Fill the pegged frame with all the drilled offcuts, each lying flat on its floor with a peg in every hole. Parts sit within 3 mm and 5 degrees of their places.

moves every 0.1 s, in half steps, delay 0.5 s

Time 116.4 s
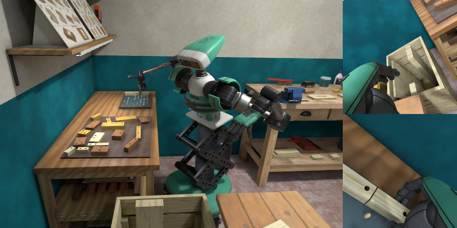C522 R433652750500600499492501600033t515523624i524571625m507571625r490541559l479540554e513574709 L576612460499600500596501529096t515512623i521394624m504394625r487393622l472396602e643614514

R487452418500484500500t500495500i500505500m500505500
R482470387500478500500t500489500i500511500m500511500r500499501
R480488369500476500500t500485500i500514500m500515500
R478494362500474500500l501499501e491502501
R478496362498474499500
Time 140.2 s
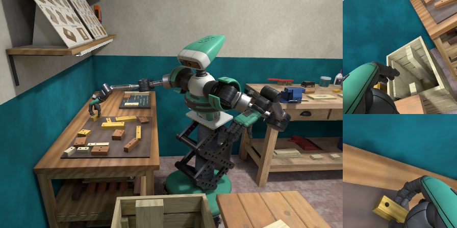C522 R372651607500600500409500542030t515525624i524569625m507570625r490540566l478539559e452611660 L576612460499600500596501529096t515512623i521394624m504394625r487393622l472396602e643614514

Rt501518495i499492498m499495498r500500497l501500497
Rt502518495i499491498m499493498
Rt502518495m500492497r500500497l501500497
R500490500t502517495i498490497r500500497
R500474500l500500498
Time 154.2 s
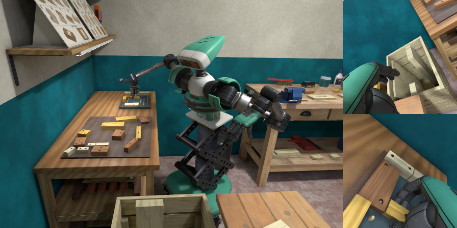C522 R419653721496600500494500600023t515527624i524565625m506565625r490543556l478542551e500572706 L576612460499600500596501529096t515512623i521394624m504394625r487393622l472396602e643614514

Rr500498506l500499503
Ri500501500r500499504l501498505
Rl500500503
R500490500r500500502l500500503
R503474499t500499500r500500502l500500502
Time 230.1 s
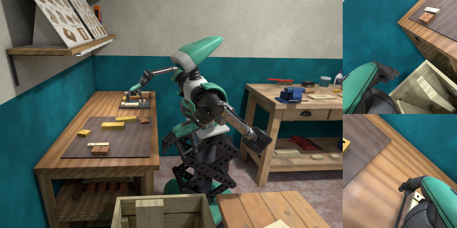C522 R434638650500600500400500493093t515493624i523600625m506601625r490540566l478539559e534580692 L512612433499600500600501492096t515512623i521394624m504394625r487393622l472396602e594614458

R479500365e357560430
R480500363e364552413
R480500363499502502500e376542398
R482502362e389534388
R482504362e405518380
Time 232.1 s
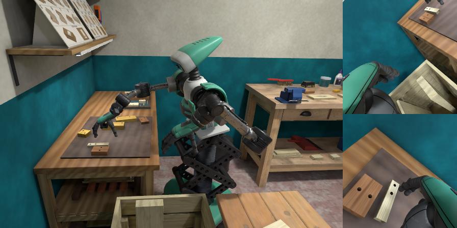C522 R413642515501600501400501498093t515493624i523600625m506601625r490540566l478539559e455603602 L511612433500600500600500492096t515512623i521394624m504394625r487393622l472396602e594614458

hold
hold
hold
R497510501500502500500
R493522502t500503500i500496500m500497500
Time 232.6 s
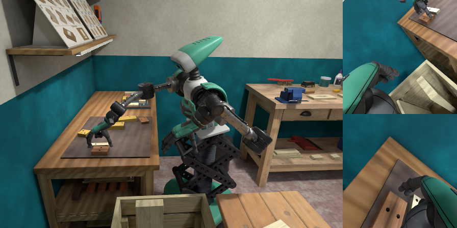C522 R410647500500600500400500498093t515493624i523600625m506601625r490540566l478539559e463598582 L512612433499600500600501492096t515512623i521394624m504394625r487393622l472396602e594614458

R494528500t500505500i500494500m500495500
R497526501i500494500m500495500
R500516500t500504500i500494500m500495500
Rt500504500i500494500m500495500
R500500500t501500500i500499500m500495500
Rt500501500i500498500m501500500
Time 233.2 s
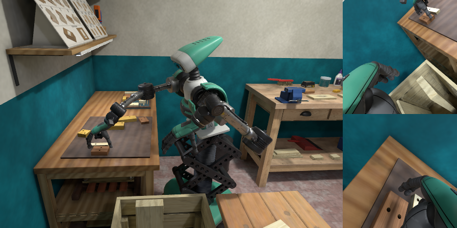C522 R410649500500600500400500499091t515494625i523599625m506600625r490540566l478539559e463599581 L512612433499600500600501492096t515512623i521394624m504394625r487393622l472396602e594614458

Rt500509501i500495501m500498500r500500499
Rt500517501i500491501m500494500r500500497l501500497
Rt501522501i500489501m500491500
Rr500500497
Ri499488500m500491499r500500497l501500498
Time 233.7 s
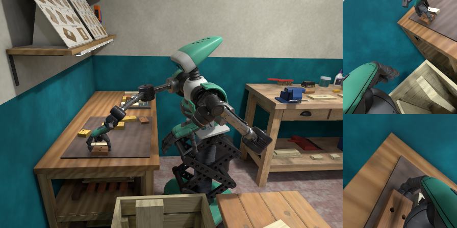C522 R409652500500600500400500499080t515497624i523592625m506593625r490540566l478539559e464601581 L512612433499600500600501492096t515512623i521394624m504394625r487393622l472396602e594614458

R500490500r500500497l501501498
R500474500r500500497l500500498
R499448508i499489500r500500497l500500498
R501424523
R502426558r500501498l500501498e461468567
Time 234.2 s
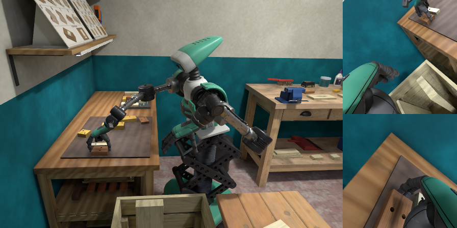C522 R409652500500600500400500499078t515499624i524591625m507592625r490540563l479539556e464601581 L512612433499600500600501492096t515512623i521394624m504394625r487393622l472396602e594614458

R504454598e449482610
R504482630e450498639
R505494640r499501499l500501499e463506644
R505496640501498498500e479506642
R507494639e494504639
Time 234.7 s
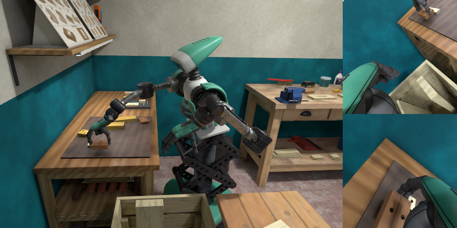C522 R409641503500600500400500499078t515499624i523591625m507592625r490540559l479540553e462597584 L512612433499600500600501492096t515512623i521394624m504394625r487393622l472396602e594614458

R507494639r500501499e508502637
R507494639e520502633
R507496639e531502630
R505496638e542498628
R505496638e556496626
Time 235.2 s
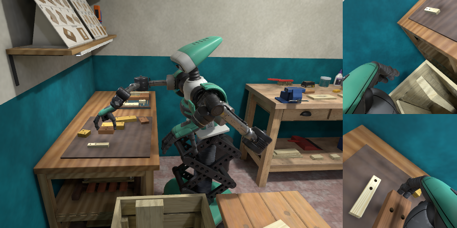C522 R411637534499600499400499498077t515499624i523591625m507592625r490541557l478541551e452596615 L511612433500600500600501492096t515512623i521394624m504394625r487393622l472396602e594614458

R506498641e568496621
R507496639502498501500e579494612
R505498638e590494605
R506496637e597490595
R506498637501500498500e603488584
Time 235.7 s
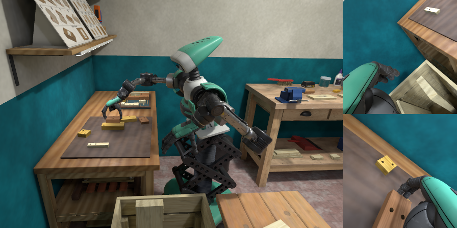C522 R413635568500600499400500498077t515499624i523591625m507592625r490542556l478541551e458596649 L511612433500600500600501492096t515512623i521394624m504394625r487393622l472396602e594614458

R506498637
R505498638
R505500638
R506500637
R506500637
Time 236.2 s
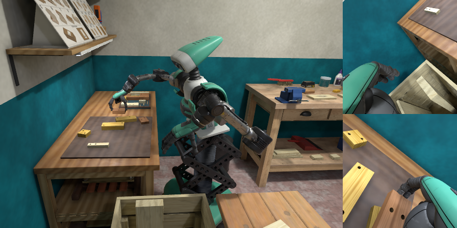C522 R415635603499600500400499497077t515499624i523591625m507592625r490542556l478541551e478595676 L512612433499600500600501492096t515512623i521394624m504394625r487393622l472396602e594614458

R506502637e583488517
R506502637501498498500e574494512
R506504637e565496507
R506504637e549496504
R506506637e542498501
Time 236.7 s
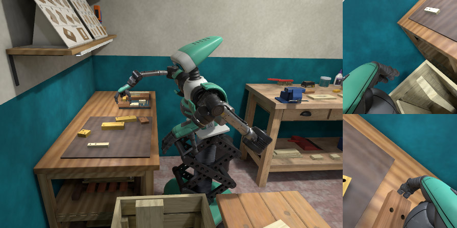C522 R416635637500600500400500497077t515499624i523591625m507592625r490542556l478541551e505591691 L512612433499600500600501492096t515512623i521394624m504394625r487393622l472396602e594614458

R504500636e527500500
R508508637e513504500
R504500636e508506501
R506506637502498501500
R506506637
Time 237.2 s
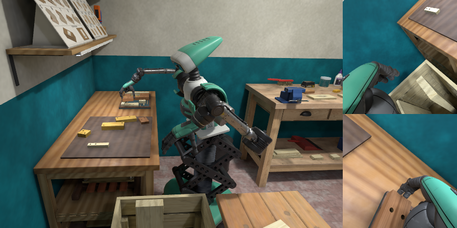C522 R418636671500600499400500496077t515499624i523591625m507592625r490542556l478541551e523589693 L511612433499600500600501492096t515512623i521394624m504394625r487393622l472396602e594614458

R504506636
R505506632
R505508626
R506510605
R504514571
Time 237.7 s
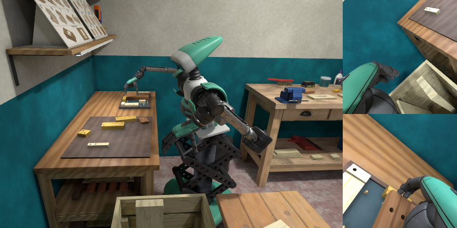C522 R420637702500600499400500496077t515499624i523591625m507592625r490542556l478541551e526590693 L512612433499600500600501492096t515512623i521394624m504394625r487393622l472396602e594614458

R500514538
R499508515
hold
hold
R501502496501498503500
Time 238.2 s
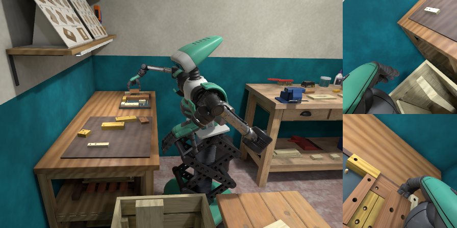C522 R422639735500600500400500495077t515499624i523591625m507592625r490542556l478541551e515591693 L512612433499600500600501492096t515512623i521394624m504394625r487393622l472396602e595614458

R502506494503498505500t502521501m499492500r500501499
R502514494
R501520496
R500518500
R500510500
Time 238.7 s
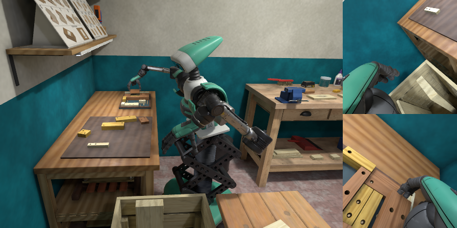C522 R422641738500600500400500495077t515499624i523591625m507592625r490542556l478541551e512591692 L512612433499600500600501492096t515512623i521394624m504394625r487393622l472396602e595614458

R503504503
R504502506
R504506506
R501510503
R500512500
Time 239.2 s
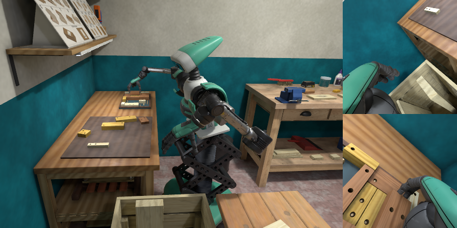C522 R422645738498600502400498494078t516499625i523591625m506592625r490543556l478541551e514592693 L511612433500600500600500492096t515512623i521394624m504394625r487393622l472396602e595614458

R501512498t500516501i500492501m500493500
Rt500505500i500497500m500498500
R499502497t500499500i500501500m500501500
R498500499t500499500i500501500m500501500
Rt500499500i500502500m500502500
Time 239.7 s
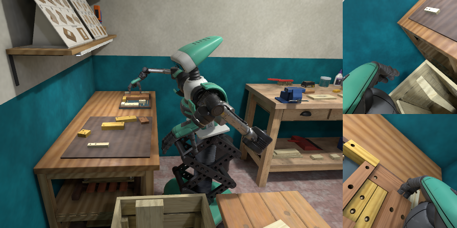C522 R422647739498600502400498494078t516499625i523591625m506592625r490543556l478541551e514592692 L512612433499600500600501492096t515512623i521394624m504394625r487393622l472396602e594614458

Rt500498500i500502500m500502500
Rt500496500i500507500m500506500r500499502l500499502
Rt500498500i500506500r500497503l500499504
Ri500503500r500498506l500499503
Rr500499504l501499505
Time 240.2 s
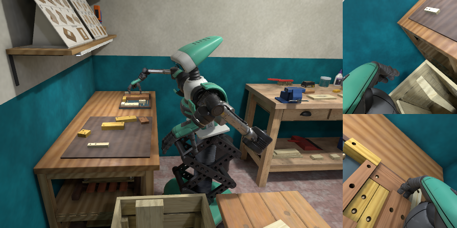C522 R422648738498600502400498494082t515497624i523593625m506593625r490543556l478541551e513592692 L512612433499600500600501492096t515512623i521394624m504394625r487393622l472396602e595614458

hold
Rr500500502l501499504
R500490500r500500502l500500502
R501476498r500500502
R495466475499500497500t500506500i500494500m500495500r500500503l500500501
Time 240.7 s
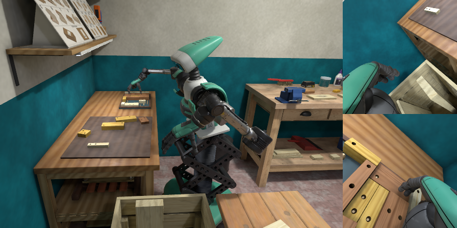C522 R422648738498600502400498494090t515494624i523600625m506599626r490540560l478540555e513592692 L512612433499600500600501492096t515512623i521394624m504394625r487393622l472396602e595614458

R486466439499502497500t500512500i500488500m500489500
R477474404499504497500i500489500m500489500e537498504
R472482381500506500500t500505500i500498500m500498499l500500499
R468490372500506500500i500498500m500499500l501500500
R467494369500506500500t500504500i500497500m500498500
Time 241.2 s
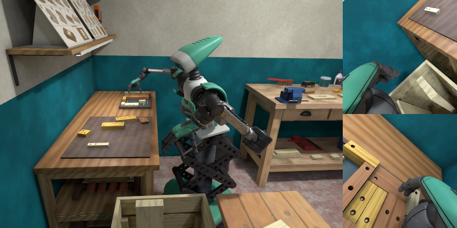C522 R422645738498600502400498494090t515495624i523599625m506599626r490540564l478539559e514592692 L511612433500600500600500492096t515512623i521394624m504394625r487393622l472396602e595614458

R467494369498504499500t500512500i500493500m500493500r500500498l500500498
R467494369498506499500t499502500i500499500m500499500r499500500l499500500
R468494367498506499500t499497500i500502500m500501500r500500501l500500501
R468496367498506499500m500502500r500500501
R467494369499506502500t500497500l501500500
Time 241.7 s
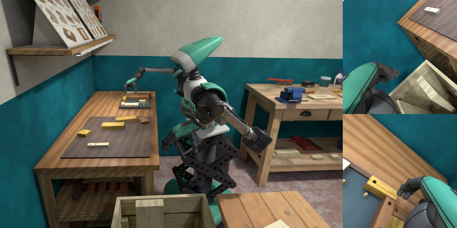C522 R415640712499600501400499498068t516506624i523588625m506589625r490540566l479539560e521590693 L512612433500600500600500492096t515512623i521394624m504394625r487393622l472396602e594614458

R467496369500506500500
R467496369498506499500
R467498369498506499500
R467500369500506500500
R467500369500506500500
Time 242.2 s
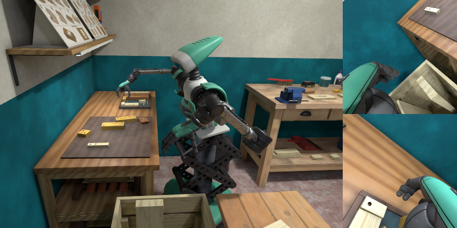C522 R407639679499600501400499503064t515508625i523587625m506587625r490540566l479539560e516589693 L512612433500600500600500492096t515512623i521394624m504394625r487393622l472396602e594614458

R467500369e411510456
R467500369499504502500
R466500371499506502500
R469504370500506500500
R469504370500506500500
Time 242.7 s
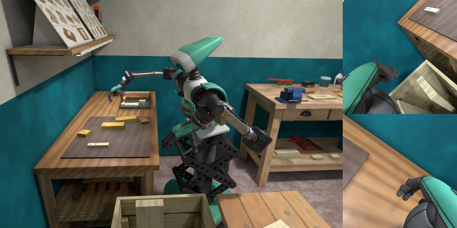C522 R398638647500600501400500508065t515507625i523587625m506587625r490540566l479539560e498593688 L512612433500600500600500492096t515512623i521394624m504394625r487393622l472396602e594614458

R467504369500506500500
R467506369500506500500e427504400
R467506369500506500500e436500395
R469506370499506502500e444500387
R469508370e451502379
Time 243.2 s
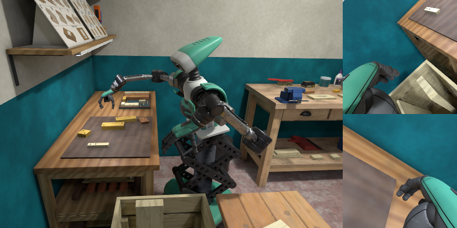C522 R390639614500600501401500513065t515507625i523587625m506587625r490540566l479539560e476595674 L511612433499600500600501492096t515512623i521394624m504394625r487393622l472396602e594614458

R467508369499504502500e464500372
R467508369499506502500
R470508372499506502500
R472514381500506500500
R476520406
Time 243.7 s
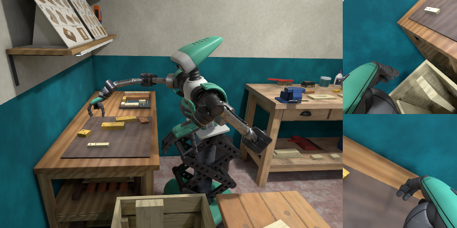C522 R381641582500600500402500518065t515507625i523587625m506587625r490540566l479539560e458597649 L511612433500600500600500492096t515512623i521394624m504394625r487393622l472396602e594614458

R484526440
R492522474
hold
R499504502
hold
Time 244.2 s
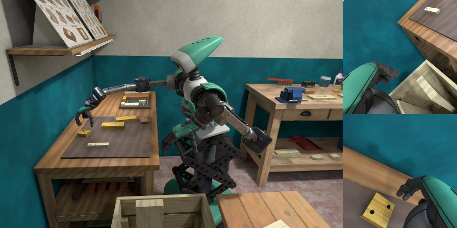C522 R373643551501600501403501523065t515507625i523587625m506587625r490540566l479539560e452597614 L511612433500600500600500492096t515512623i521394624m504394625r487393622l472396602e594614458

R500500500
R497500501
R497512503497502501500
R497526503t500502500i500497500m500497500
R499534502t500504500i500495500m500495500
